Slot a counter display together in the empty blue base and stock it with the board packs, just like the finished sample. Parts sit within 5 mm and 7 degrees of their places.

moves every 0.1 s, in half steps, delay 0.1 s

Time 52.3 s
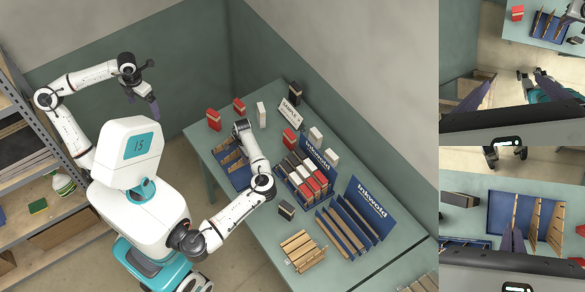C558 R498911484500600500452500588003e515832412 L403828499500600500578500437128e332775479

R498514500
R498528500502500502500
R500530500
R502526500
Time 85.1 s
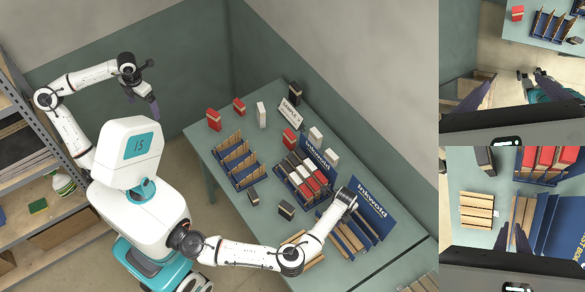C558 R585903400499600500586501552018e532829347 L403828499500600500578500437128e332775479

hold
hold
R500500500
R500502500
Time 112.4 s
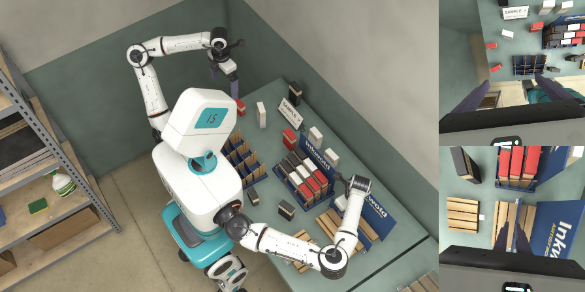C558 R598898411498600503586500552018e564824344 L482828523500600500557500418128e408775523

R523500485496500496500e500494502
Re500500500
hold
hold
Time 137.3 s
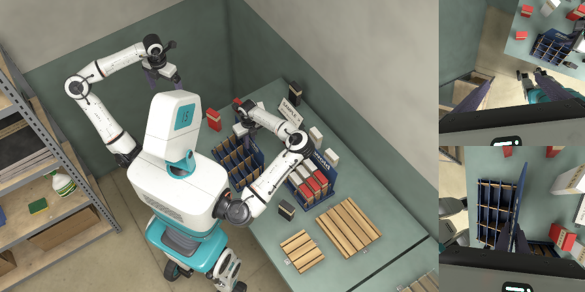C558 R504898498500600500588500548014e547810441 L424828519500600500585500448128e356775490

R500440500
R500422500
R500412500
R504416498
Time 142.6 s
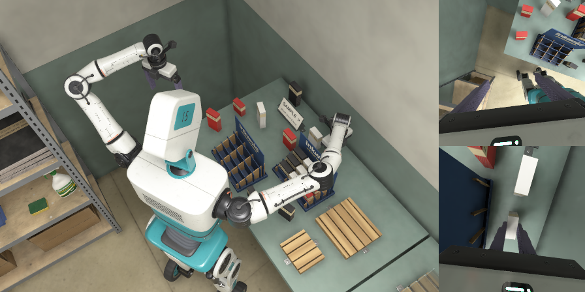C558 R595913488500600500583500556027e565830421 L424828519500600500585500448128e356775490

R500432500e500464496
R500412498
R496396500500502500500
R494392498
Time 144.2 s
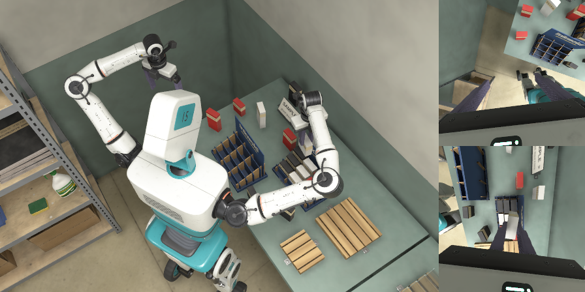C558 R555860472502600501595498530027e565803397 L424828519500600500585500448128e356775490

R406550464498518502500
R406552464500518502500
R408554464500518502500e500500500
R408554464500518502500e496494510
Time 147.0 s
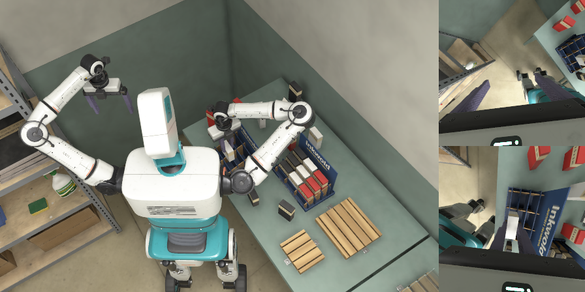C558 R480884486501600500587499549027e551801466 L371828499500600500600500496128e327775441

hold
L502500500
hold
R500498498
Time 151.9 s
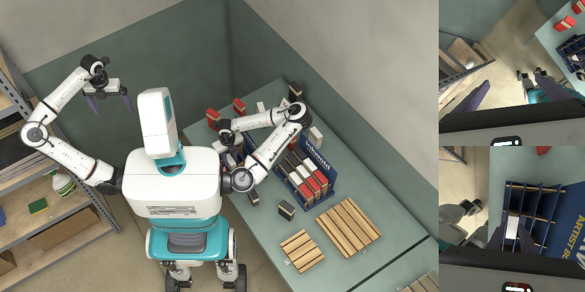C558 R482909486500600501588500548037e550813473 L372828500500600500600500496128e327775441

R494450510
R484456539e482474507
R471468565500498500500e463478526
R468474586500496500500
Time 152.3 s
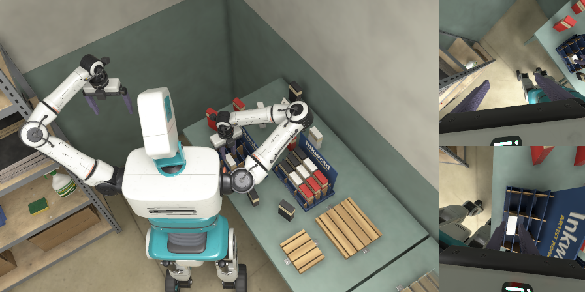C558 R479900492500600501587500549037e547807474 L372828499500600500600500496128e327775441

R473476595500496500507
R481478601500496500500
R489480603500494500500
R499480604500494500500
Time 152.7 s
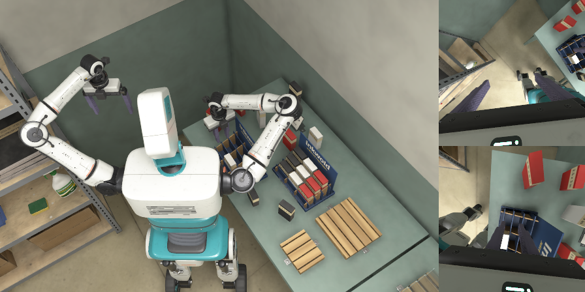C558 R474895512500600500586500552040e538808481 L372828500500600500600500496128e327775441

R507482604502496500500e467506524
R515486603502496500500e465508524
R523490603502494500500e465514524
R533494603502494500500e467518522
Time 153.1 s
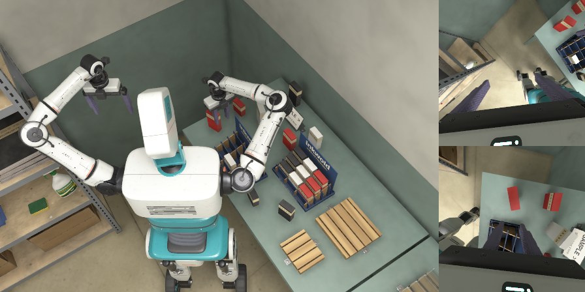C558 R475891535500600499584501555044e530811487 L372828499500600500600500496128e327775441

R541500598502496500500
R549508594502496500500
R556518589502496500500
R558532577504496498500
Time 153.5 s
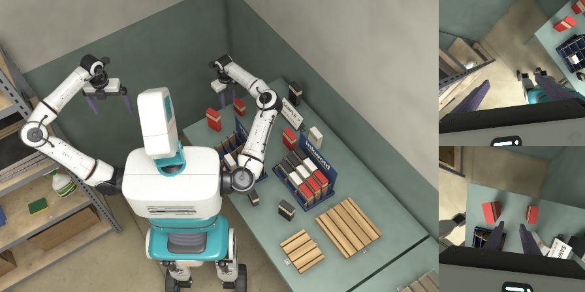C558 R484891556499600499581502558044e521818493 L372828500500600500600500496128e327775441

R553544562504496498500
R538544538
R521538519
R508522508
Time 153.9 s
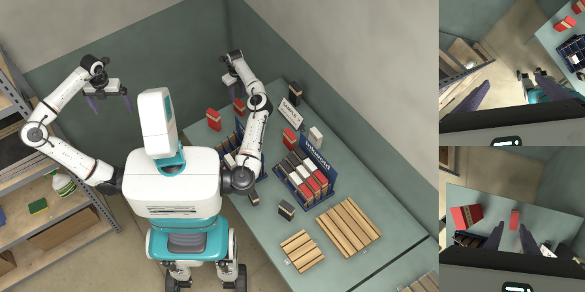C558 R493900567499600499580501560044e515826496 L372828500500600500600500496128e327775441

R504508502
hold
hold
R500514500
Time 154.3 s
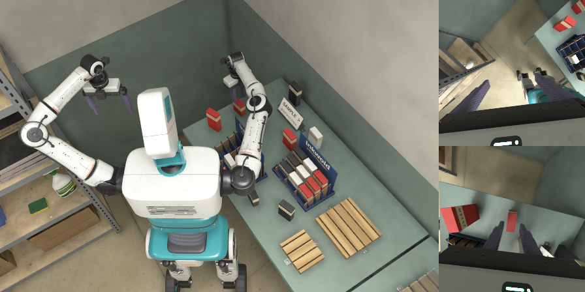C558 R494902567500600500580500560044e515826495 L372828500500600500600500496128e327775441

R500528498500498500500
R500538498
R502542500
R500536500
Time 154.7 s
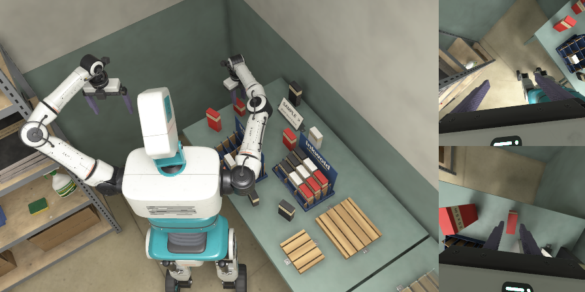C558 R494908567500600500580500560044e515830496 L372828500500600500600500496128e327775441

R500526500
R500512500
R500504500
hold
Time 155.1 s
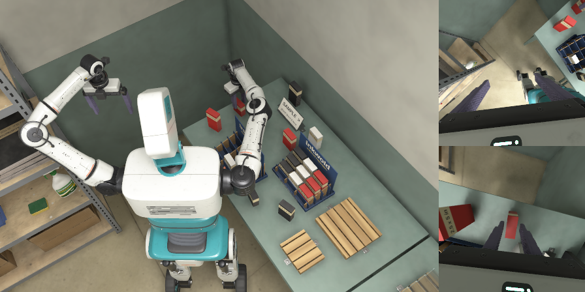C558 R494913567500600500580500560044e515832496 L372828500500600500600500496128e327775441

R500500500500500500460
R500500500500500500460
R500500500500500500460
hold
R500500500500500500468
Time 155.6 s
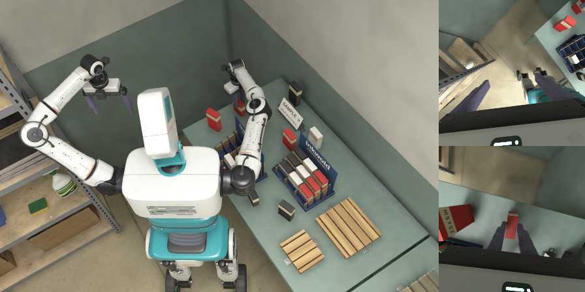C558 R494913567500600500580500560027e515832496 L372828500500600500600500496128e327775441

hold
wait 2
R500482500
R498464498
R491444486500498500500
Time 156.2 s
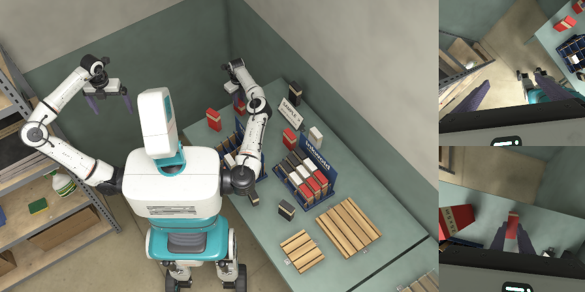C558 R494909567500600500580500561027e516830496 L372828500500600500600500496128e327775441

R485434471
R476424453500496500500
R469422437498494500500
R465420432498492500500e535438472
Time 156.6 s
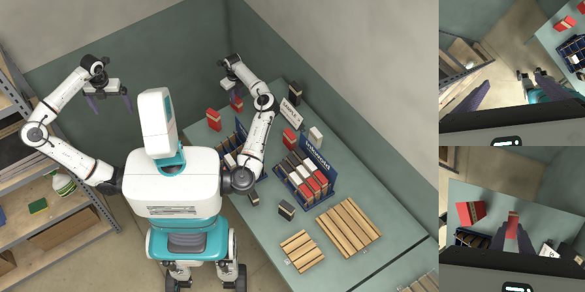C558 R489894557501600501578499563027e525818491 L372828500500600500600500496128e327775441

R462422428498492500500e529440471
R462424426498494500500
R462424426498494500500
R462424426498494500500
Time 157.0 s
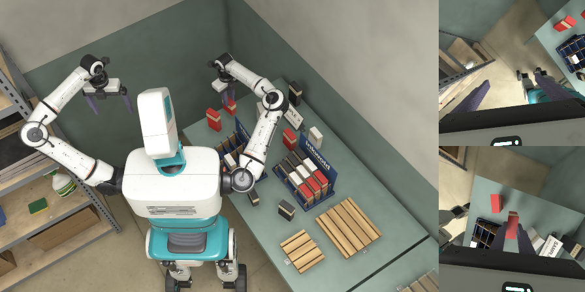C558 R481877542501600501574499567027e531806485 L372828500500600500600500496128e327775441

R460426426498494500500
R460426428498494500500
R463430430498492500500
R471444445
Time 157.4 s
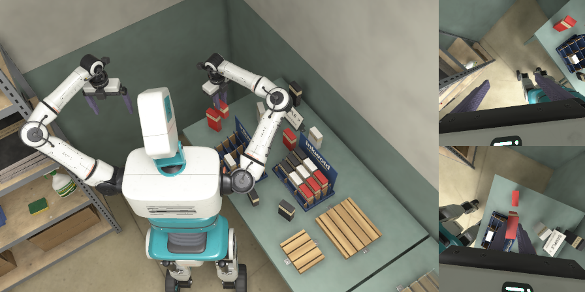C558 R473861526501600501571498571027e532797479 L372828500500600500600500496128e327775441

R482462465498496500500e495474486
R491482482
R496494494
hold
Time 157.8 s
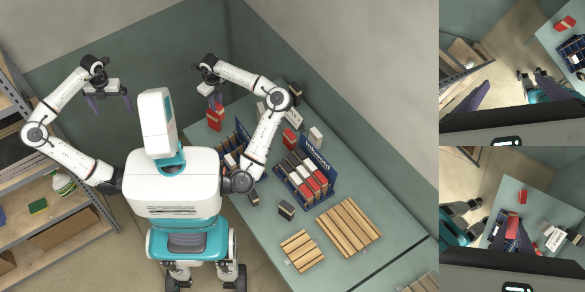C558 R471856521501600500570499572027e532794477 L372828500500600500600500496128e327775441

hold
B500500499
B500500490
B500500473
B500500456
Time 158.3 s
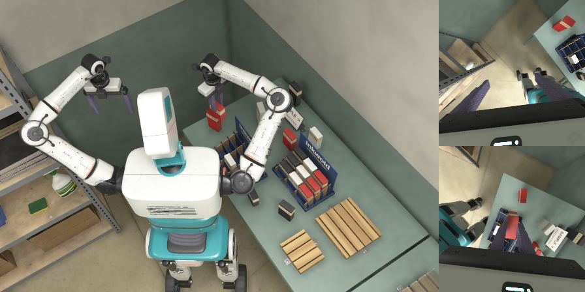C558 R475856519501600500572499569027e534794474 L375828502500600500600500492128e328775445

R504500500 L504500502 B500500444
B500500440
L502500500 B500500442
B500500452
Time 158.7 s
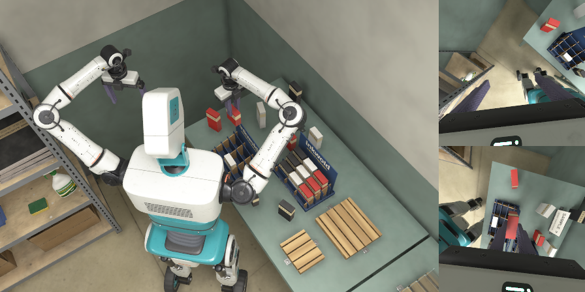C558 R493856511501600500583499556027e544794456 L392828511500600500597500475128e336775463

B500500467
L498500500 B499500485
R496498502 L496500500 B492500497
L496500498 B479500501
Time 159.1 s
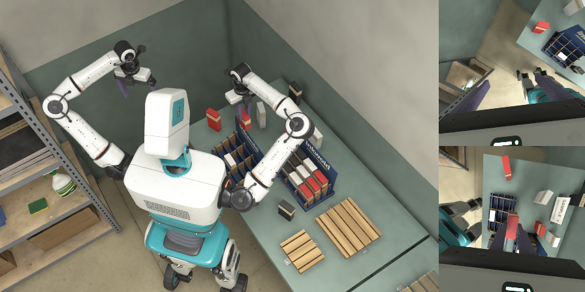C558 R499856507501600500586499550027e546794448 L398828513500600500595500469128e339775468

B463500501
B451500500
B445500500
B446500500
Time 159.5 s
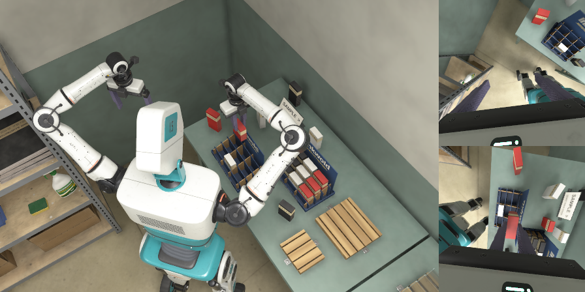C558 R493856488501600500586499551027e540794430 L392828494500600500595500469128e333775449

B453500500
B465500500
B480500500
B494500497
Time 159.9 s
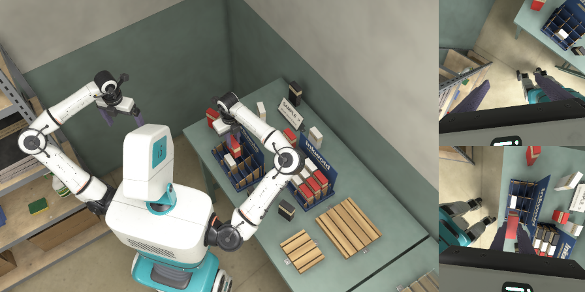C558 R488856472501600501586499551027e535794415 L387828478500600500595500469128e328775434

B501500491
B502500486
B500500490
hold
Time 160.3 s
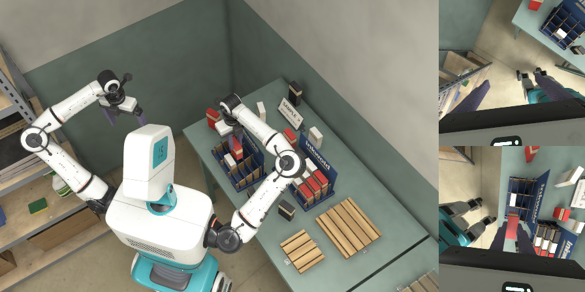C558 R491856471501600500588499548027e536794412 L390828480500600500594500467128e330775437

hold
hold
hold
hold
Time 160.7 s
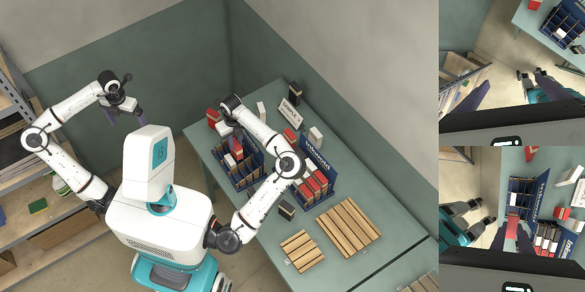C558 R491856471501600500588499548027e536794412 L390828480500600500594500467128e330775437

hold
R500500500
hold
hold
R500516500
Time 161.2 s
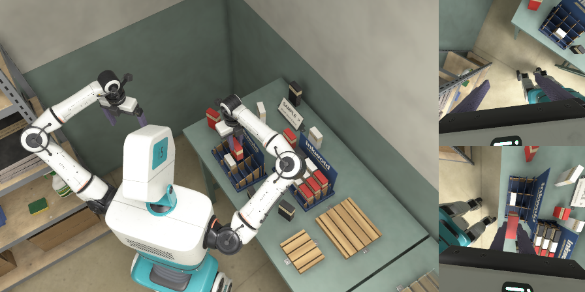C558 R491856471501600500588499548027e536794412 L390828480500600500594500467128e330775437

R500538498
R500566498
R498588498
R498598498
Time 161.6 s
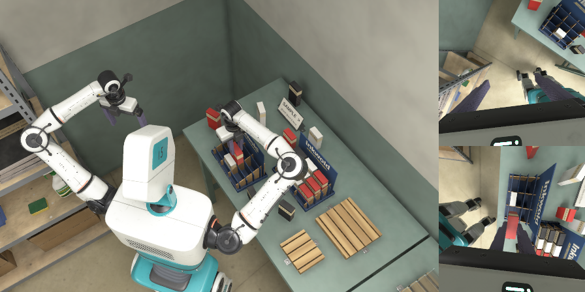C558 R491870471501600500588499548027e538799413 L390828480500600500594500467128e330775437

R500596498502500502500
R500574498e508524506
R500548498
R498522500
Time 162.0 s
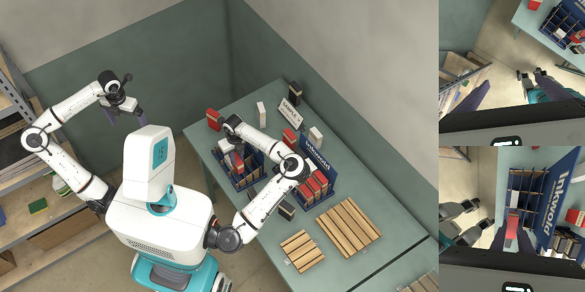C558 R491886470500600501588499548027e540805415 L390828480500600500594500467128e330775437

hold
hold
hold
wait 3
R500518498
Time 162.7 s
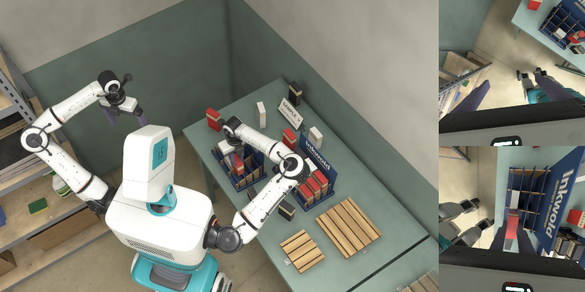C558 R490887470500600501588499548027e540806415 L390828480500600500594500467128e330775437

R500538498
R500548498
R500548500
R500542500
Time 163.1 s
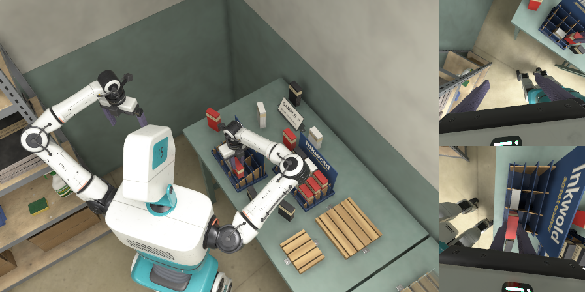C558 R490896470500600501588499548027e540810417 L390828480500600500594500467128e330775437

R502538502
R502536500
R500538500
R498538500
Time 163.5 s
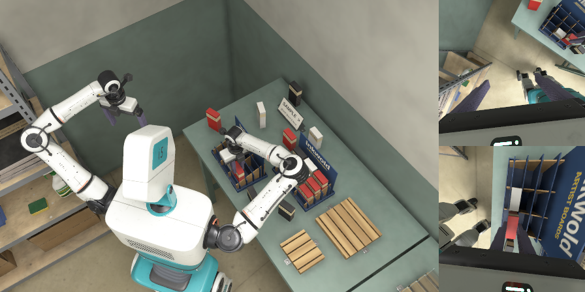C558 R491905470500600501588499548027e540814419 L390828480500600500594500467128e330775437

R500538500
R500530500
R500520500
hold
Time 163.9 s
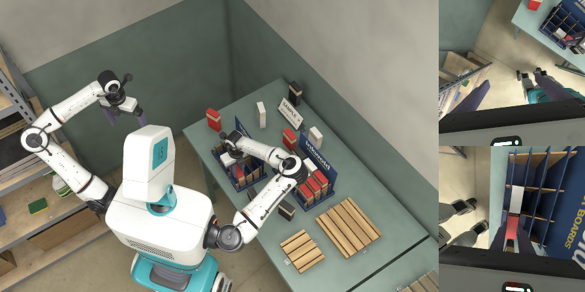C558 R491911470500600501588499548027e540817420 L390828480500600500594500467128e330775437

hold
hold
R500500500500500500510
hold
hold
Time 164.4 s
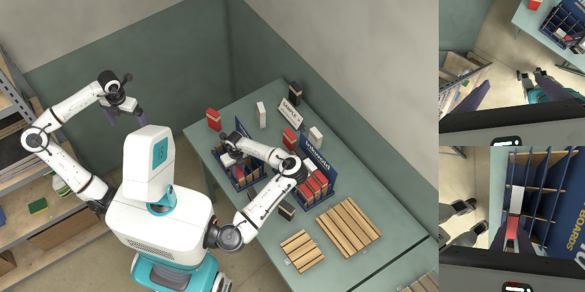C558 R490912470500600501588499548036e540818420 L390828480500600500594500467128e330775437

hold
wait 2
R500486500
R500470500
R500456498e500470490
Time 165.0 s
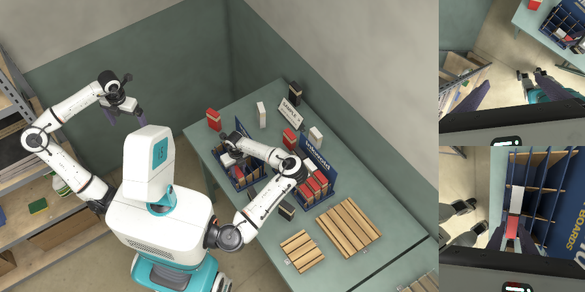C558 R491910470500600501588499548037e540816420 L390828480500600500594500467128e330775437

R502450496e501470488
R511456481498502500500
R522470465498504500500
R535488442500508500500
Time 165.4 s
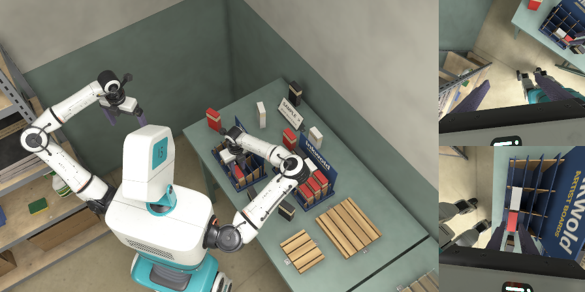C558 R492900467500600501588499547037e543811414 L390828480500600500594500467128e330775437

R544500424500510500507
R548510418498510500500
R544512424498510500500
R533510442498508500500
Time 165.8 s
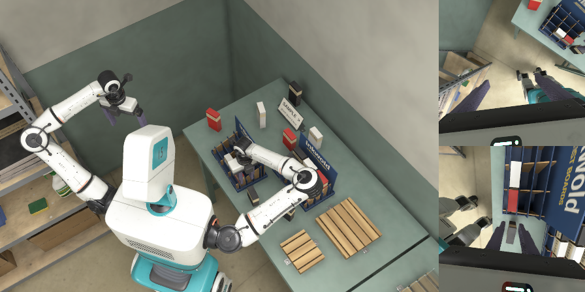C558 R502900452500600501591499541044e554812398 L390828479500600500594500467128e330775437

R522506463498504500500
R511504481
hold
hold
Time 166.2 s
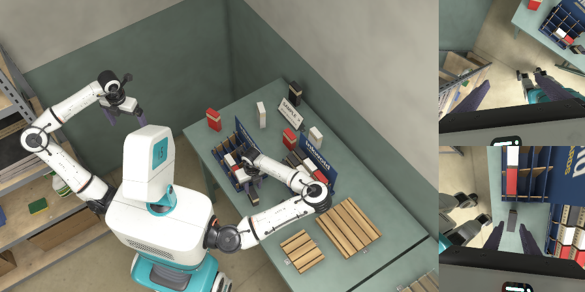C558 R506902445500600500592500538044e556814393 L390828480500600500594500467128e330775437

hold
R500512500e496496506
R500528500498502500500
R500538502
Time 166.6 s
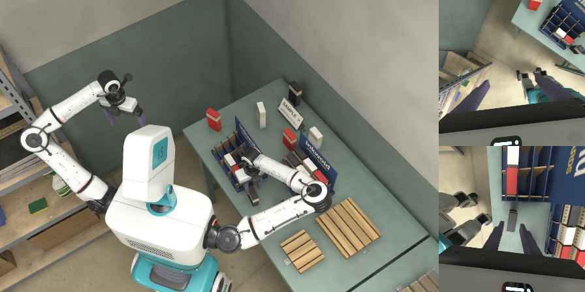C558 R506904445500600500592500538044e556814394 L390828479500600500594500467128e330775437

R500542500
R500536500
R500526500
R500512500
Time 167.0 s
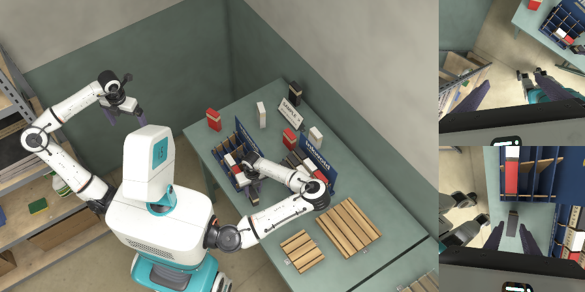C558 R506912445500600499593500538044e556817397 L390828480500600500594500467128e330775437

hold
R500500500
R500500500502500500460
R500500500500500500460
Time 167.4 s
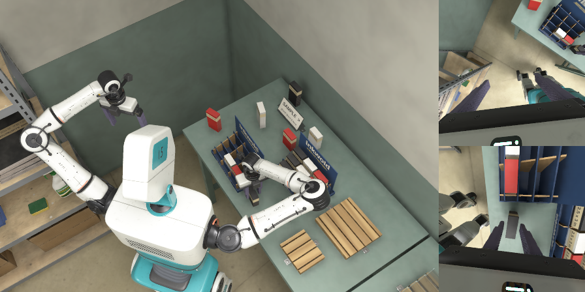C558 R506913445500600500593500538044e556817396 L390828480500600500594500467128e330775437

R500500500500500500460
R500500500500500500461
hold
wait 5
R500484500
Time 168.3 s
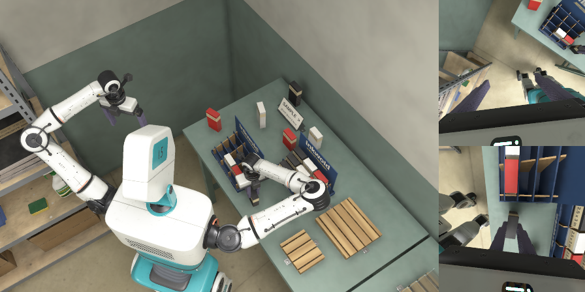C558 R506913445500600500593500538027e556817396 L390828480500600500594500467128e330775437

R500466502
R496442504
R494424510
R487414525500498500500e482454507
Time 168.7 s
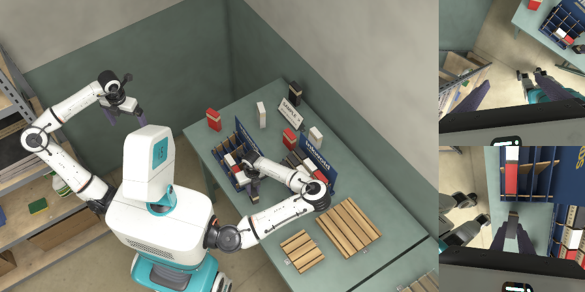C558 R505903445500600500593500538027e556813394 L390828480500600500594500467128e330775437

R476416541e473454527
R465430560500496498500
R458448574500496500500
R454470584500494500500
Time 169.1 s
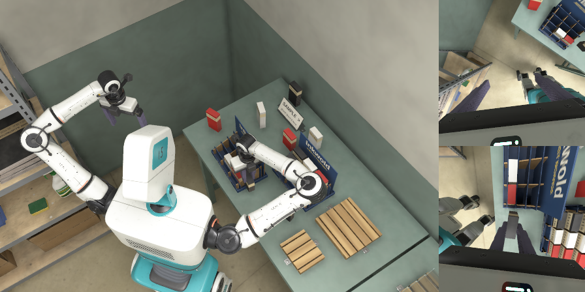C558 R499887456501600499592500540027e548805404 L390828479500600500594500467128e330775437

R452486588500494500500
R448498589502494500500
R450506588
R450512590502496500500
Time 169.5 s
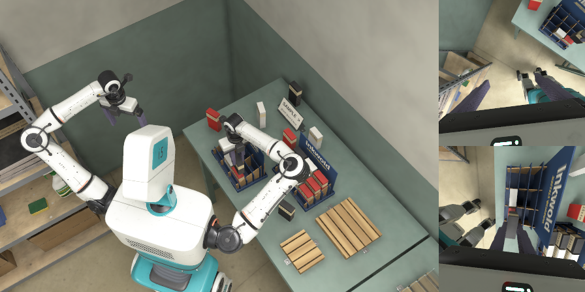C558 R488884474501600498590500543027e535805421 L390828480500600500594500467128e330775437

R450514590502494500500e427516564
R452514588504494500500
R456510584504496500500
R465504566502496500500
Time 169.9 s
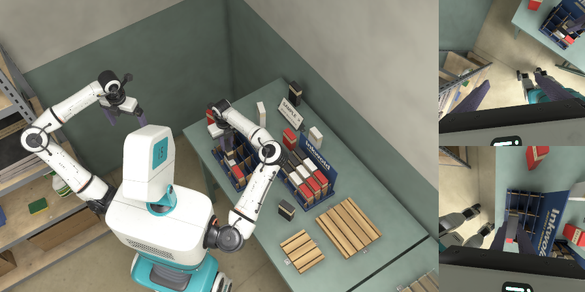C558 R477887493500600498588500547027e517810434 L390828480500600500594500467128e330775437

R478498543
R491498522
hold
R502500500502500500500
